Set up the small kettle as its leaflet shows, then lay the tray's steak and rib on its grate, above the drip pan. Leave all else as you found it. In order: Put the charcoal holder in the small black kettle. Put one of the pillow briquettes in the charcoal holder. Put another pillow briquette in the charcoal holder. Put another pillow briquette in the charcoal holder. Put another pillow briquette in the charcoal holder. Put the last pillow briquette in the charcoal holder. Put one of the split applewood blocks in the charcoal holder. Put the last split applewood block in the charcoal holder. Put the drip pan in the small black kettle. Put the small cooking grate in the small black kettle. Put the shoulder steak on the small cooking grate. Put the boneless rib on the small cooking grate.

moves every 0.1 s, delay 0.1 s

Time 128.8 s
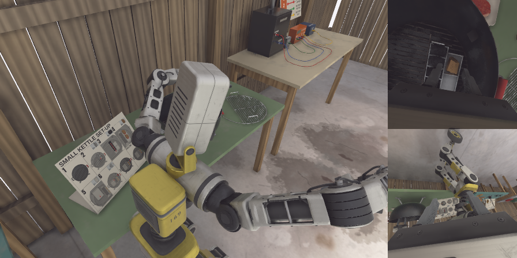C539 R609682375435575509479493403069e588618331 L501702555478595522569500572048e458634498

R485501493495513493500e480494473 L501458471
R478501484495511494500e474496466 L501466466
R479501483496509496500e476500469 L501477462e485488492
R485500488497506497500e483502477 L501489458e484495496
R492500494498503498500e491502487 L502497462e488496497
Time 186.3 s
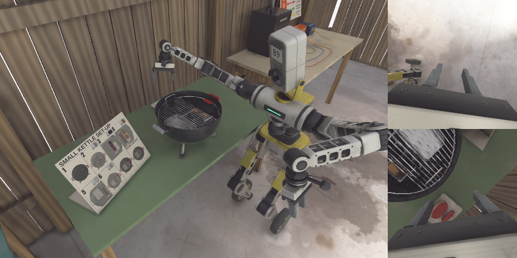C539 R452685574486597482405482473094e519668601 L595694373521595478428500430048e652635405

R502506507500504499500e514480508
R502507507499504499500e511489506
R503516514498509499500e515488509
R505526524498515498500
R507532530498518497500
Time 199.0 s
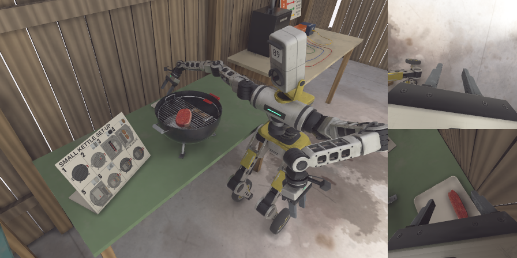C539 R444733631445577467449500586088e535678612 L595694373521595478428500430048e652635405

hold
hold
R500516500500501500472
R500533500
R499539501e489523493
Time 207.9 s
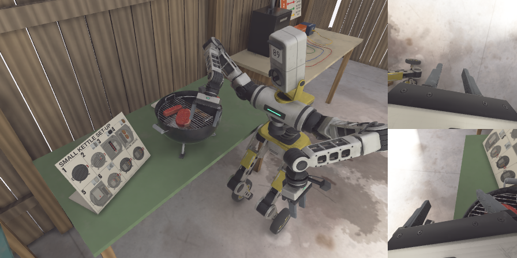C539 R514682475477577441407500536110e522627576 L595694373521595478428500430048e652635405

R516499478499492500500
R508499489
hold
hold
hold
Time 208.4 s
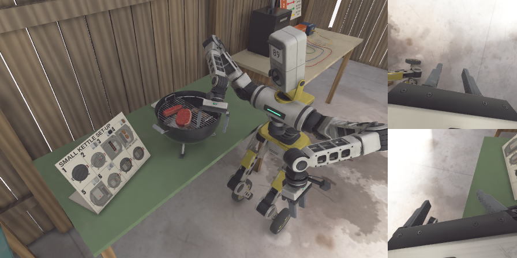C539 R520682467483577438404500527110e522624571 L595694373521595478428500430048e652635405

hold
hold
hold
R499499500
hold
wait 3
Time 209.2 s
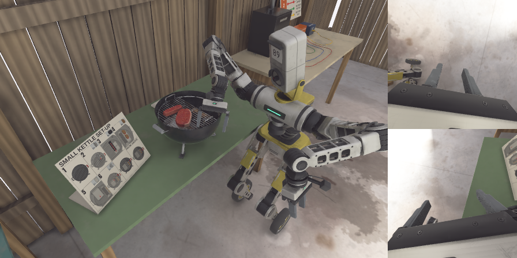C539 R520682467483577438404500527110e522625571 L595694373521595478428500430048e652635405

hold
hold
hold
hold
hold
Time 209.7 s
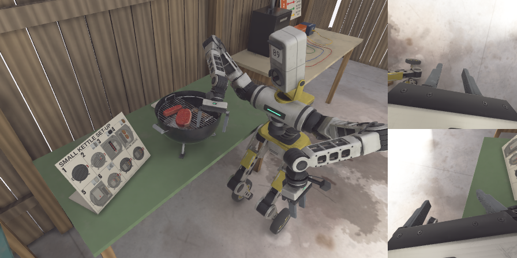C539 R520682467483577438404500527110e522625571 L595694373521595478428500430048e652635405

done
